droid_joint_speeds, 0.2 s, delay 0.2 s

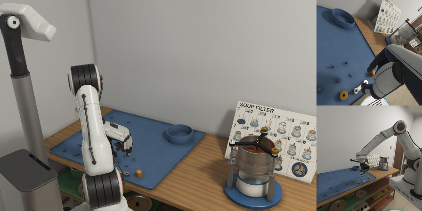R joints -61 28 106 -64 74 107, 431 385 106, 2 -2 -100, 76 -65 2, 23, tips 21 35 176, 22 97 178, 9 62 106, -14 57 93, -31 56 84. Torso joints 519. Base. Camera -442 -795 1036, 63 65 -42, 71 -71 -4

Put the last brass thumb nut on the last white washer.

[-0.14, 0.19, -0.19, 0.07, 0.09, 0.12, 0.83, 0.000, 0.000, 0.000, 0.000, 0.000, 0.000, 0.000, 0.000, 0.000, 0.000, 0.000, 0.000, 0.000, 0.000, 0.000, 0.000, 0.000, 0.000, 0.00]
